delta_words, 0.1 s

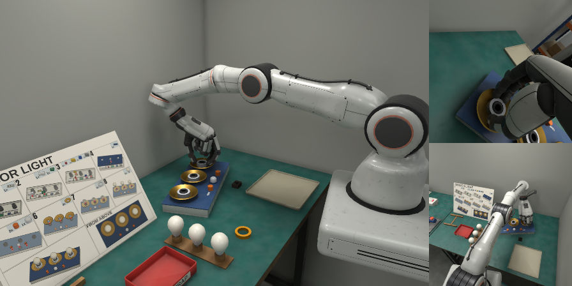R -57 531 1143, 0 100 1, 100 0 -9, 35, tips 22 38 177, 34 93 178, 9 95 179, -14 60 80, -31 59 73. Base. Camera 594, 0 37 93, 100 1 0

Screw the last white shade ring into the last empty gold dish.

R up 3 ccw 2 open 2t500498500i500501500m500500500r500500499l501500500 B500500500
